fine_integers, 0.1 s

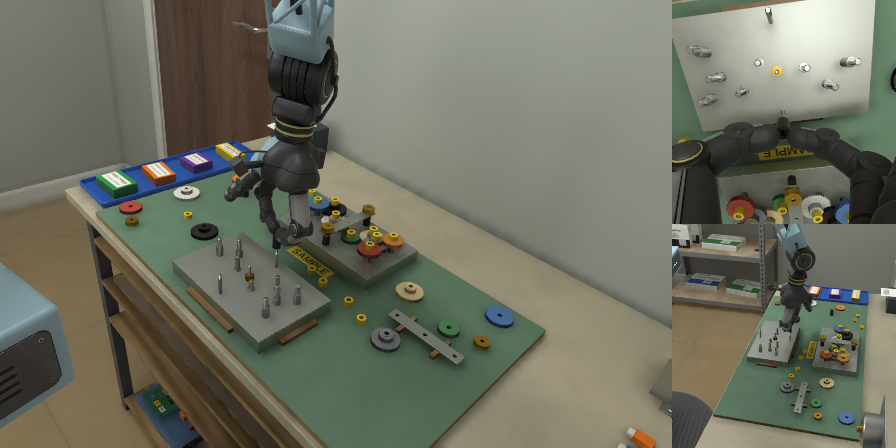R 606 32 109, -10 4 -99, 35 94 0, 6, tips 0 -17 158, 30 126 156, 0 13 160, -30 126 156. Camera 47 -420 596, 72 44 -54, 57 -82 10
60596,3198,10859,-5430,-29838,-361,642,0,-1652,15802,3034,12598,15582,0,1320,15986,-3035,12597,15582

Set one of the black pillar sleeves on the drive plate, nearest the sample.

60701,3206,10527,-5428,-29839,-361,0,0,-1179,15558,3034,12594,15596,0,622,15643,-3034,12593,15597
